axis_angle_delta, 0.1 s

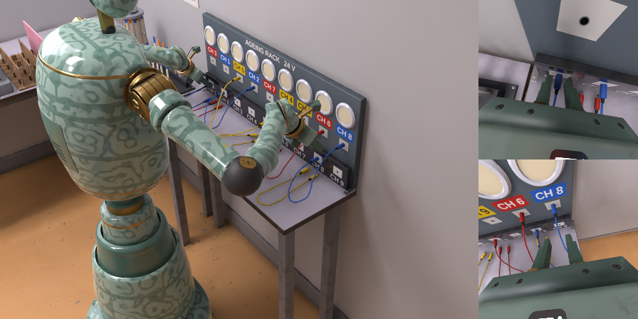R 483 -379 204, 64 -1 -76, -2 -100 0, 28. L 569 373 59, 64 0 -77, 0 -100 0, 24. Base. Camera -422 -1339 1149, 44 67 -60, 81 -58 -5

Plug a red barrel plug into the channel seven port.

right position: 0.0 0.1 0.0; gripper: 3.9
left position: -0.1 0.0 0.1
base: 0.0 0.0 0.0
